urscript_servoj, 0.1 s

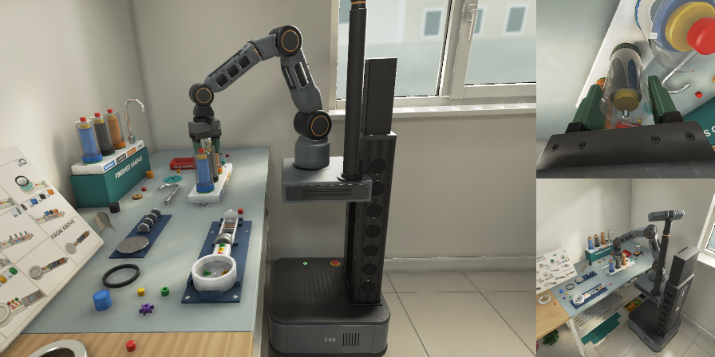R joints -26 14 108 0 57 74, 433 184 141, 0 0 -100, 74 67 0, 55. Torso joints 444. Base. Camera 166 1244 427, 5 -94 -35, -100 -4 -4
servoj([-0.4580, 0.2524, 1.8921, -0.0031, 0.9956, 1.2961])
rq_move(105)
set_torso([0.444])
set_base([0.000, 0.000, 0.0000])

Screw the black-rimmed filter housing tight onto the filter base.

servoj([-0.4586, 0.2531, 1.8916, -0.0033, 0.9956, 1.3176])
rq_move(75)
set_base([0.000, 0.000, -0.0001])
